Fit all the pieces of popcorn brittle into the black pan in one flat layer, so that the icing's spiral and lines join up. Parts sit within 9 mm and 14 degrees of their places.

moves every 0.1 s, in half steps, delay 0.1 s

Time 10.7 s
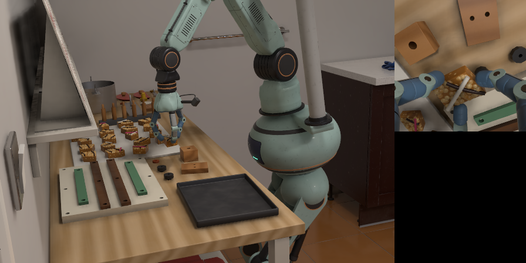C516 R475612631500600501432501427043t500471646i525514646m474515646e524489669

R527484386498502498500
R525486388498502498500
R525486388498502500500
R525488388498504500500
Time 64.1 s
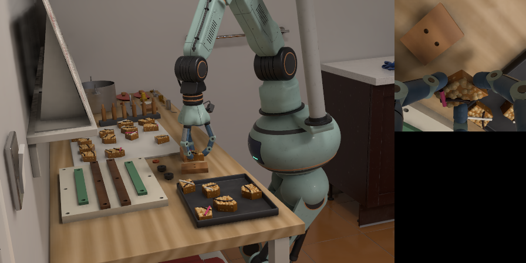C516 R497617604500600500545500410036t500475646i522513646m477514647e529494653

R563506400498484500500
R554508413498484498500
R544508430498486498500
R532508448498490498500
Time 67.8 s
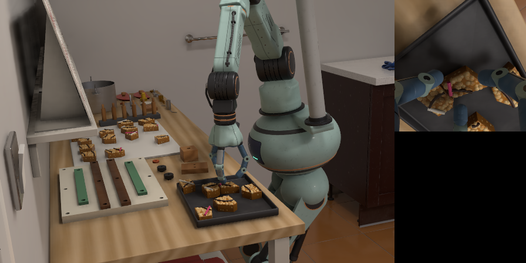C516 R513623581500600500561500420047t500469647i527516647m472516647e533500640

R461478595500498500500
R456482606
R454486612502498500500
R455490614
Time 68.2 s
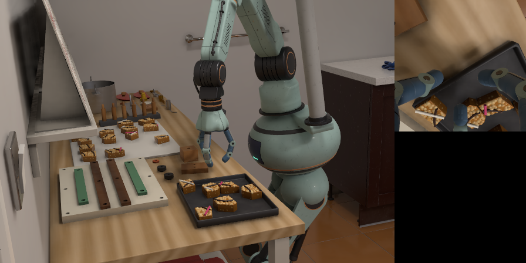C516 R503619604500600499562499421047t500469647i527516647m472516647e531492655

R454492612
R455492614
R455494616502498500500
R455496614
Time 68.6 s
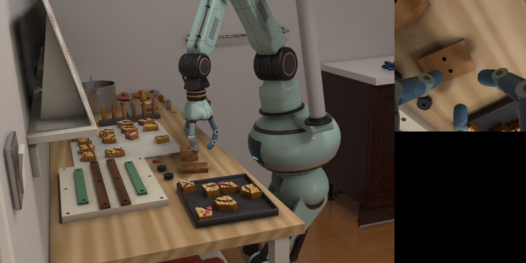C516 R493617629500600499562499422047t500469647i527516647m472516647e530486669

R453496614
R453496614
R453498614504498502500
R453500616
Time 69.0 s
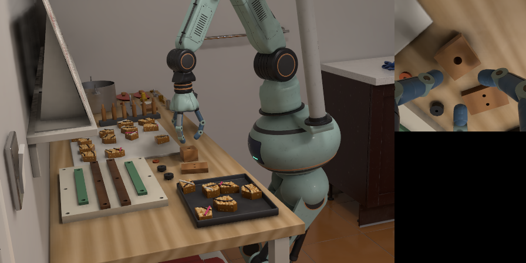C516 R483616655500600499563499422047t500469647i527516647m472516647e529484680

R453500614
R453500616
R453500616
R453502616502498500500
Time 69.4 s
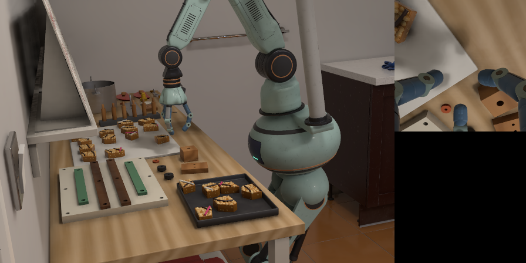C516 R473616680500600499563499422047t500469647i527516647m472516647e525485688

R453504614
R453504614
R453504614
R453506616
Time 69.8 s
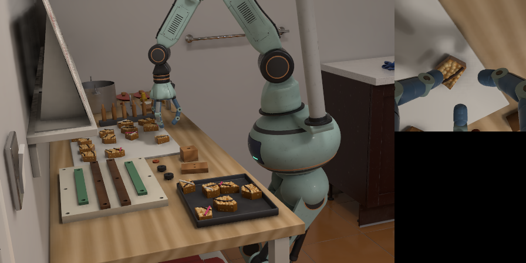C516 R463617705501600499564499423047t500469647i527516647m472516647e518489697

R453508614502498502500
R452510612
R458510604
R462510591
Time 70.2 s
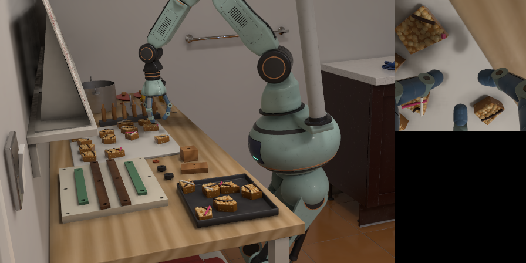C516 R453619729500600499565499424047t500469647i527516647m472516647e511495708

R470510572504498500500
R476510555
R484508538
R491506523
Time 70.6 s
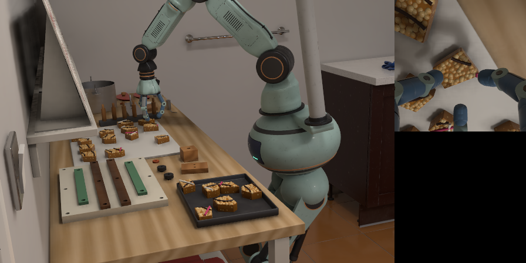C516 R448621742501600500565500424047t500469647i527516647m472516647e506500714

R495502511
hold
hold
R502514496498500500500t500494500i505503500m496502500
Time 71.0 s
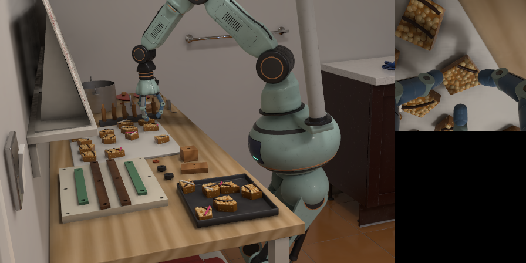C516 R448621743501600500565500424047t500469647i527516647m472516647e506501715

R501530494t500493500m495503500
R502538496
R502536498
R500526500
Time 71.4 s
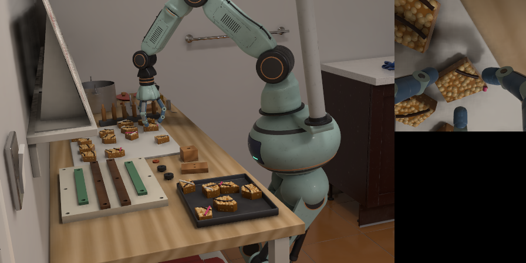C516 R448628742501600499565499424059t500462647i532519647m468519647e502504716

R500514500
hold
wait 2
Rt500505500i496497500m505497500
hold
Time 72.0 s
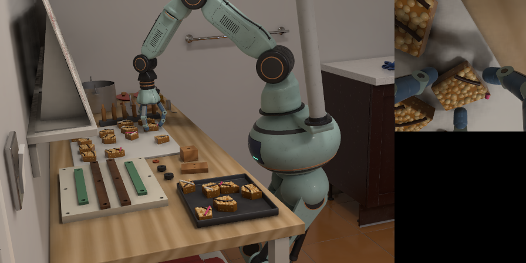C516 R448630742500600500565499424059t500462647i532519647m468519647e502505716

Rt500505500i496497500
Ri498499499m502499499
Rt500504499i496498499m505497499
hold
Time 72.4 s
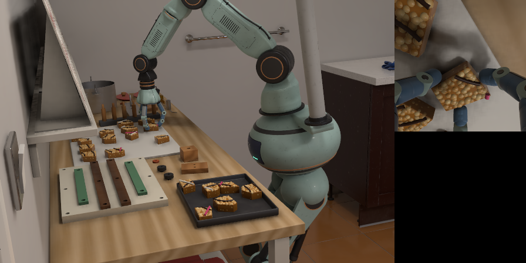C516 R448630742500600500565499424050t500467647i529516646m472517647e502505716

Ri496498499m505497499
Ri496498499
R500496500
R500490500
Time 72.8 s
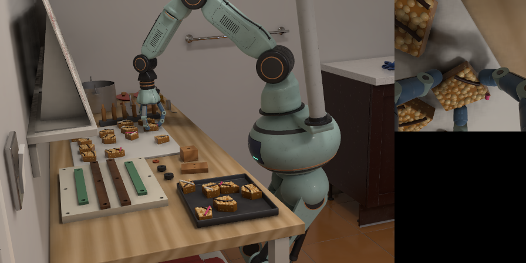C516 R448630742501600500565499424048t500468647i528516646m473516647e502505716

R500480500
R500468500
R507464487500508500500
R518470464500522500500
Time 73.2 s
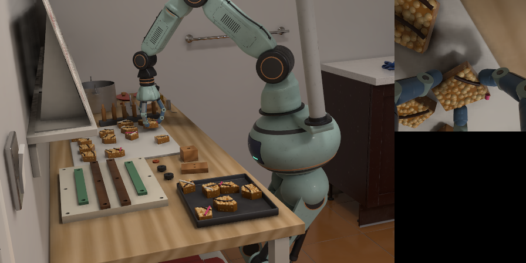C516 R448625742500600500565499424048t500468647i528516646m473516647e505501715

R529478436500536500500
R539484417500546500500
R547488404500554500500
R552488391498562500500
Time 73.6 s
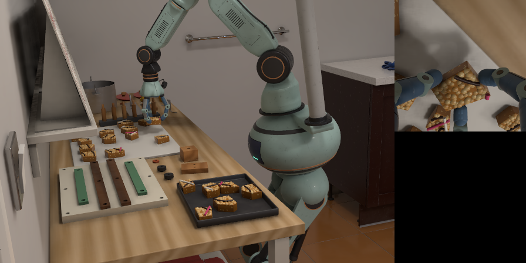C516 R455620727500600500539500408048t500468647i528516646m473516647e512493705

R555490385498564500500
R557492383498566498500
R557494383498566498500
R557496381498568498500
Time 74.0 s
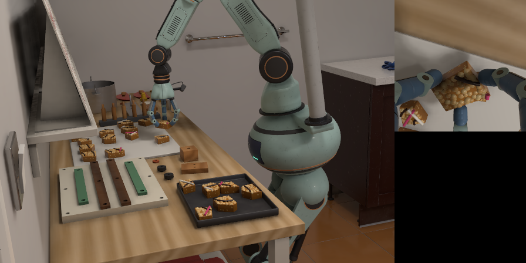C516 R468618702500600500491500400048t500468647i528516646m473516647e522486695

R557496381498568500500
R557496381498568500500
R557496379496568498500
R557498381496566498500
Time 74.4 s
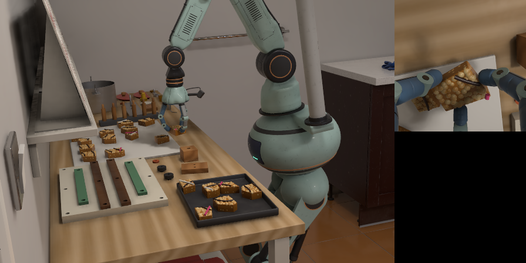C516 R481617676499600501442500418048t500468647i528516646m473516647e530483686

R557500381498566498500
R557500379498568498500
R557500381496568498500
R559500379496568498500
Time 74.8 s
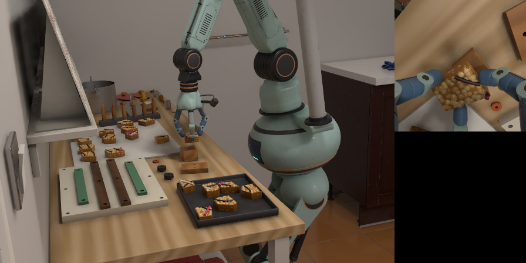C516 R493617650500600501410500457048t500468647i528516646m473516647e533483677

R557500381496566498500
R557502381496566498500
R559504379498568498500
R559504379498568498500
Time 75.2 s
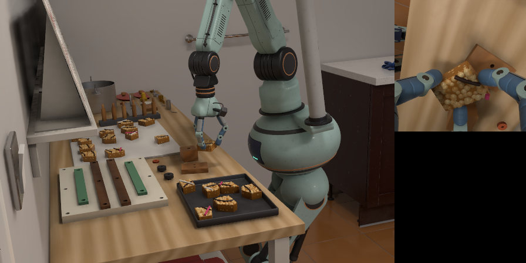C516 R506617624499600500400499507048t500468647i528516646m473516647e535486665

R553506387496562498500
R549506398498558498500
R541506415498548498500
R530506432498536498500
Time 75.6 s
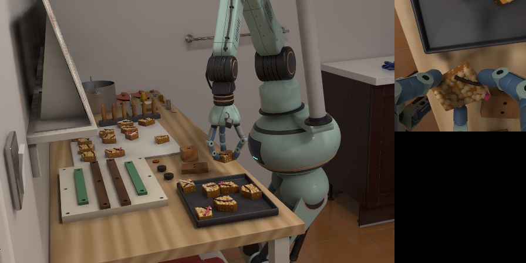C516 R517618601500600501414499551048t500468647i528516646m473516647e537490652

R523506451498528500500
R516506468498518500500
R508504483498510498500
R503500494
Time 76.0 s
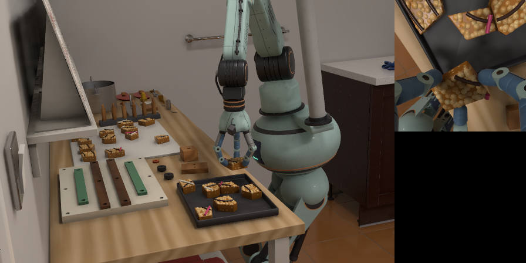C516 R522619591500600500425500566048t500468647i528516646m473516647e538493647

hold
R500500500
hold
R498508500
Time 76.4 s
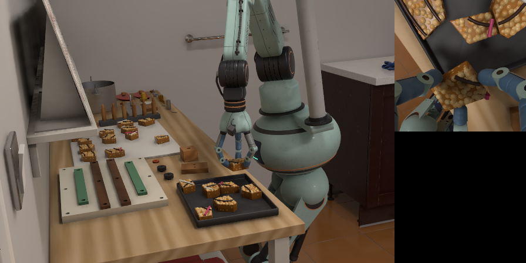C516 R522619591500600499425501567048t500468647i528516646m473516647e538493647

R494520503500498500500
R494528503
R498530500
R500528500
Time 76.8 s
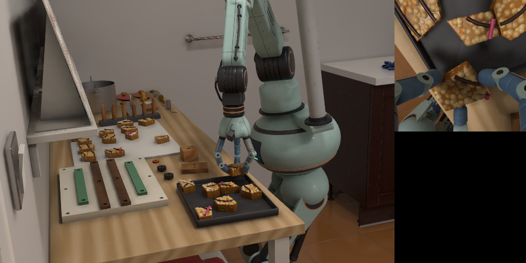C516 R521625591501600500425501566048t500468647i528516646m473516647e537496644

R500520500
R498514502
R498512502
R500510500
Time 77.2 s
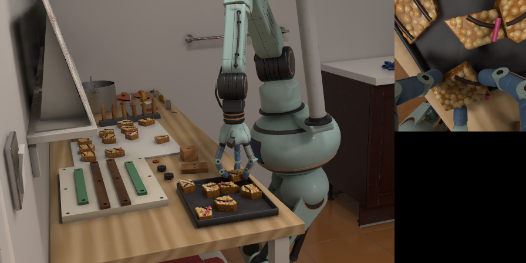C516 R521629592501600500425501566048t500468647i528516646m473516647e535497642

R500504500
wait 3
Rt500502499i498499499m502498499
Rt500501500i499500500m501500500
Rt500498500i502501500m498501500
Rt500495500i504502500m496502500
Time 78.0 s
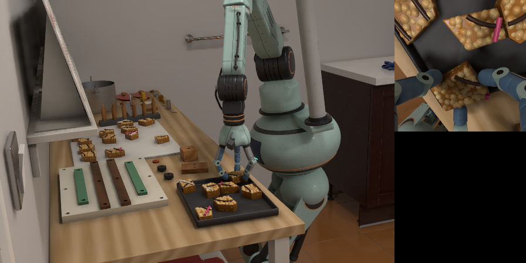C516 R521629592500600499425501566049t500467647i528516646m472517647e535498642

Ri504502500m496502500
hold
Ri501501500
hold
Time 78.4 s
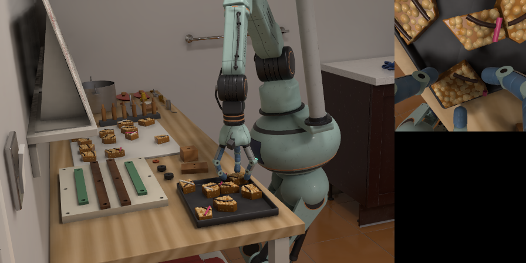C516 R521629592500600499425501566058t500463647i532518646m468519647e535498642

R500496500
R500486500
R495476507502496500500
R484468518502488500500
R468468534500478500500
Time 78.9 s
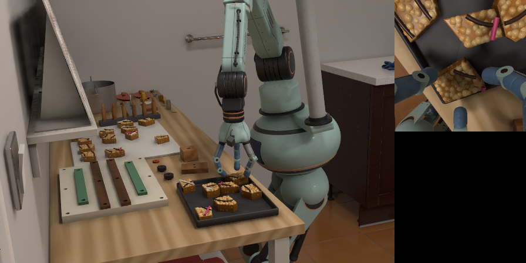C516 R520625593500600500423500564058t500463647i532518646m468519647e536495646

R450472554500466500500
R432480572500456500500
R417484586500446500500
R414486592502442500500
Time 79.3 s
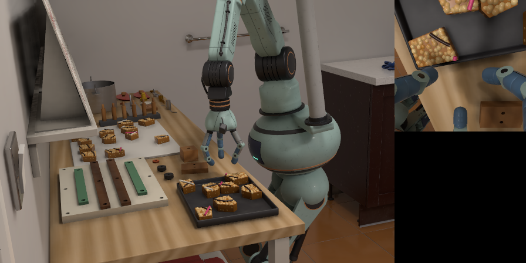C516 R508620606501600499408501539058t500463647i532518646m468519647e532490657

R412488595502442502500
R410490595502442502500
R412494595502440502500
R410494595502440502500
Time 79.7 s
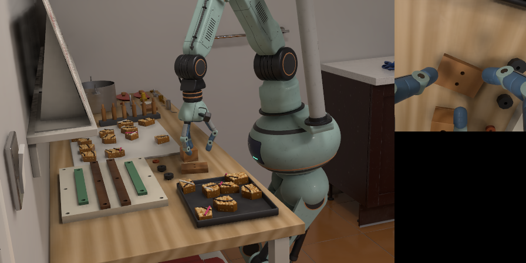C516 R488617627501600499400501496058t500463647i532518646m468519647e526489668

R410496595502440502500
R410498595502440502500
R410498595502440500500
R410500595502440500500
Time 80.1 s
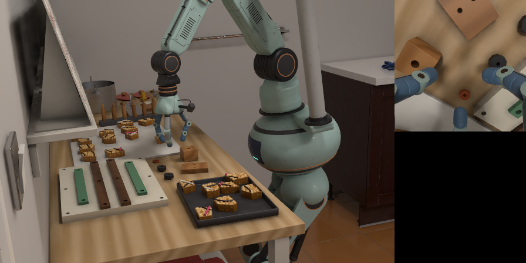C516 R469616647501600499412501452058t500463647i532518646m468519647e519490676

R410502597502440502500
R410502597502440502500
R410502595502442502500
R408504595502440502500
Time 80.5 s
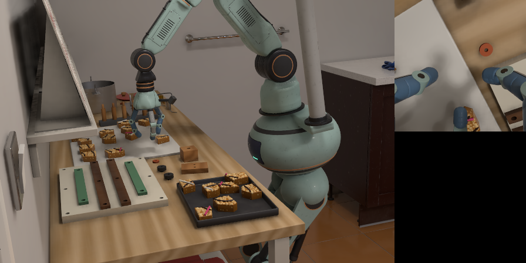C516 R449616668501600500442500418058t500463647i532518646m468519647e509496684

R408506595502440502500
R410508595502440502500
R412508595500440502500
R416510590500444502500
